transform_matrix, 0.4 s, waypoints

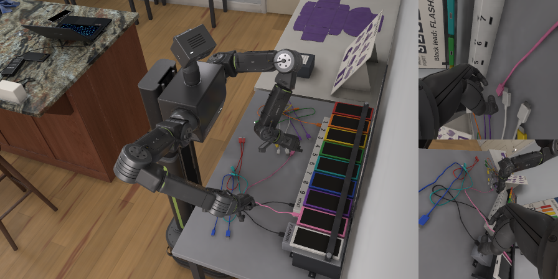R 385 -347 160, 34 0 -94, 0 100 1, 16, tips 14 19 91, 14 59 92, 6 37 62, -8 34 55, -18 33 50. L 429 118 27, 7 55 -83, -99 12 0, 14, tips 14 -21 91, 14 -58 91, 5 -36 63, -8 -33 56, -18 -33 50. Base. Camera 712 -1091 1370, -35 61 -71, 91 39 -11
right matrix: -0.940 0.001 0.340 0.385 0.003 1.000 0.005 -0.347 -0.340 0.006 -0.940 0.160; gripper: 0.016; thumb: 0.014 0.019 0.091; index: 0.014 0.059 0.092; middle: 0.006 0.037 0.062; ring: -0.008 0.034 0.055; little: -0.018 0.033 0.050
left matrix: -0.101 -0.992 0.071 0.429 -0.823 0.124 0.554 0.118 -0.558 -0.002 -0.830 0.027; gripper: 0.014; thumb: 0.014 -0.021 0.091; index: 0.014 -0.058 0.091; middle: 0.005 -0.036 0.063; ring: -0.008 -0.033 0.056; little: -0.018 -0.033 0.050
base: 0.000 0.000 0.000

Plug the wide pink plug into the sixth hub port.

right matrix: -0.942 -0.002 0.337 0.385 -0.001 1.000 0.002 -0.347 -0.337 0.001 -0.942 0.160; gripper: 0.017; middle: 0.006 0.036 0.061
left matrix: -0.101 -0.992 0.070 0.432 -0.823 0.123 0.554 0.142 -0.559 -0.001 -0.829 0.005; little: -0.018 -0.033 0.051
base: 0.000 0.000 0.001
